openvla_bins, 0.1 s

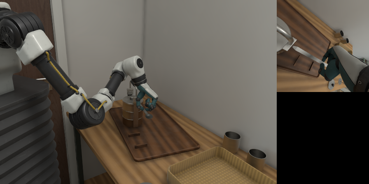R 28 92 1033, -24 97 11, 94 21 26, 0, tips 18 34 107, 19 55 108, 6 44 67, -10 42 59, -21 41 53. Base. Camera 1434, 2 -93 -37

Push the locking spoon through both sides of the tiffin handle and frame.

128 127 130 128 128 128 0 128 128 128 128 128 128 128 128 128 128 128 128 128 128 128 128 128 128
